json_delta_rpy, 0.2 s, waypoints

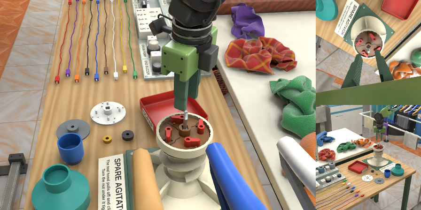R 839 -118 246, 0 0 -100, 94 35 0, 33. Camera 480 -495 665, 47 61 -64, 79 -61 1

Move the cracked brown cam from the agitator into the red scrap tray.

{"arm": {"position": {"x": 0.9, "y": -1.2, "z": -15.9}, "rotation": {"roll": 0.0, "pitch": -0.1, "yaw": -0.4}}}
